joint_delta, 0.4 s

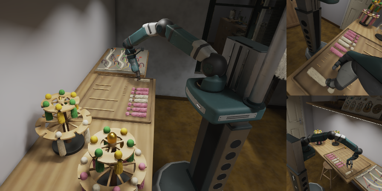R joints 59 65 58 82 -132, 309 -492 67, -37 -25 -90, 13 94 -31, 21, tips 15 22 124, 15 72 125, 6 44 74. Torso joints 708. Base. Camera 568 741 658, -20 -83 -51, -98 20 6

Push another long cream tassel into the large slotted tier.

R527539425572486499t500500500i500500500m500500500 B500500500
